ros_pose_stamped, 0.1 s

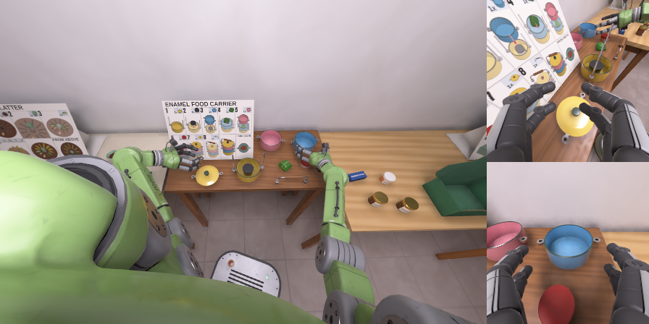R 722 -127 71, 83 35 -44, 38 -92 0, 121, tips 18 -68 147, 18 68 147, -18 68 147, -18 -68 147. L 449 359 149, 63 -53 -57, -64 -77 0, 39, tips 19 27 147, 18 -27 147, -18 -27 147, -18 27 147. Base. Camera 98 23 779, 52 17 -84, 32 -95 0
right_pose: {position: {x: 0.7223, y: -0.1266, z: 0.0712}, orientation: {x: -0.831, y: -0.165, z: -0.520, w: 0.104}}
right_gripper: {position: 0.1208}
right_thumb: {thumb_x: 0.0184, thumb_y: -0.0684, thumb_z: 0.1467}
right_index: {index_x: 0.0184, index_y: 0.0684, index_z: 0.1468}
right_middle: {middle_x: -0.0184, middle_y: 0.0684, middle_z: 0.1468}
right_ring: {ring_x: -0.0184, ring_y: -0.0684, ring_z: 0.1468}
left_pose: {position: {x: 0.4491, y: 0.3593, z: 0.1489}, orientation: {x: 0.833, y: -0.301, z: 0.437, w: 0.158}}
left_gripper: {position: 0.0388}
left_thumb: {thumb_x: 0.0188, thumb_y: 0.0275, thumb_z: 0.1468}
left_index: {index_x: 0.0184, index_y: -0.0273, index_z: 0.1468}
left_middle: {middle_x: -0.0184, middle_y: -0.0269, middle_z: 0.1467}
left_ring: {ring_x: -0.0184, ring_y: 0.0270, ring_z: 0.1467}
base: {forward: 0.0000, left: 0.0000, turn_left: 0.000}

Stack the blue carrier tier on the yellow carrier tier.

right_pose: {position: {x: 0.7428, y: -0.1200, z: 0.0494}, orientation: {x: -0.832, y: -0.166, z: -0.520, w: 0.104}}
right_gripper: {position: 0.1209}
right_thumb: {thumb_x: 0.0184, thumb_y: -0.0688, thumb_z: 0.1470}
right_index: {index_x: 0.0184, index_y: 0.0687, index_z: 0.1467}
right_middle: {middle_x: -0.0184, middle_y: 0.0687, middle_z: 0.1467}
right_ring: {ring_x: -0.0184, ring_y: -0.0687, ring_z: 0.1467}
left_pose: {position: {x: 0.4497, y: 0.3591, z: 0.1486}, orientation: {x: 0.833, y: -0.301, z: 0.437, w: 0.158}}
left_gripper: {position: 0.0386}
left_index: {index_x: 0.0184, index_y: -0.0275, index_z: 0.1467}
left_middle: {middle_x: -0.0184, middle_y: -0.0266, middle_z: 0.1466}
left_ring: {ring_x: -0.0184, ring_y: 0.0267, ring_z: 0.1468}
